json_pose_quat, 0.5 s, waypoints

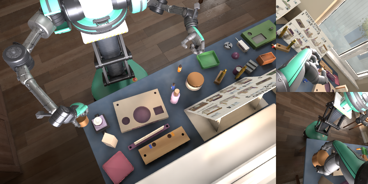R 552 -240 135, 25 -4 -97, -89 37 -25, 51, tips 14 13 124, 24 78 125, 6 80 125, -10 43 56, -22 41 51. L 436 353 250, 61 -79 -9, -77 -61 16, 22, tips 17 -20 107, 17 -70 108, 6 -44 74, -10 -40 66, -21 -39 60. Base. Camera 902 -12 1026, -40 8 -91, 30 95 -5
{"right": {"position": [0.552, -0.240, 0.135], "rotation": [0.094, -0.554, 0.823, -0.088], "gripper": 0.051, "thumb": [0.014, 0.013, 0.124], "index": [0.024, 0.078, 0.125], "middle": [0.006, 0.080, 0.125], "ring": [-0.010, 0.043, 0.056], "little": [-0.022, 0.041, 0.051]}, "left": {"position": [0.436, 0.353, 0.250], "rotation": [0.346, 0.688, -0.271, 0.577], "gripper": 0.022, "thumb": [0.017, -0.020, 0.107], "index": [0.017, -0.070, 0.108], "middle": [0.006, -0.044, 0.074], "ring": [-0.010, -0.040, 0.066], "little": [-0.021, -0.039, 0.060]}, "base": [0.000, 0.000, 0.000]}

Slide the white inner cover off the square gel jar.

{"right": {"position": [0.541, -0.295, 0.116], "rotation": [0.172, -0.542, 0.807, -0.160], "gripper": 0.036, "thumb": [0.015, 0.034, 0.120], "index": [0.023, 0.068, 0.124], "middle": [0.006, 0.068, 0.122], "little": [-0.021, 0.041, 0.052]}, "left": {"position": [0.465, 0.235, 0.217], "rotation": [0.311, 0.722, -0.361, 0.502], "gripper": 0.016, "thumb": [0.017, -0.025, 0.106], "index": [0.017, -0.067, 0.107], "middle": [0.006, -0.043, 0.074], "ring": [-0.011, -0.040, 0.066], "little": [-0.021, -0.039, 0.059]}}
